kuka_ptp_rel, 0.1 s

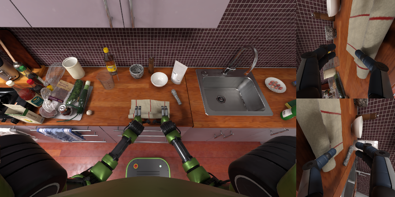R joints -24 -17 95 -13 -54 30, 492 -115 953, 92 0 -39, 39 0 92, 47, tips 0 -32 145, 12 32 147, -12 32 147. L joints -33 -14 93 -16 -58 39, 489 70 956, 91 0 -40, -40 0 -91, 48, tips 0 33 146, 12 -32 147, -12 -32 146. Torso joints 840. Base. Head 0 60. Camera 97 0 1829, 50 0 -87, 0 -100 0

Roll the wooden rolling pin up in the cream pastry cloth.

R: PTP_REL {A1 0.41, A2 0.70, A3 -0.72, A4 0.20, A5 0.10, A6 -0.48}
R: GRIP(50.9)
L: PTP_REL {A1 0.49, A2 0.63, A3 -0.61, A4 0.21, A5 0.11, A6 -0.56}
L: GRIP(49.9)
